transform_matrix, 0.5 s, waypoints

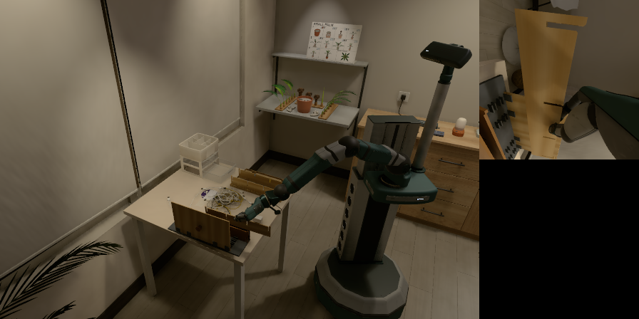R 298 -788 174, -31 -78 -55, 90 -43 11, 0, tips 15 39 124, 18 52 126, 7 45 63. Base. Camera 1440 -755 1151, -86 -1 -51, -1 100 0
matrix: 0.322 0.896 -0.307 0.298 0.454 -0.431 -0.780 -0.788 -0.831 0.112 -0.545 0.174; gripper: 0.000; thumb: 0.015 0.039 0.124; index: 0.018 0.052 0.126; middle: 0.007 0.045 0.063
base: 0.000 0.000 0.000

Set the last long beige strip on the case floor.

matrix: 0.322 0.896 -0.306 0.298 0.455 -0.429 -0.780 -0.788 -0.831 0.112 -0.545 0.174; thumb: 0.018 0.052 0.120; index: 0.019 0.039 0.120
base: -0.017 0.000 0.008
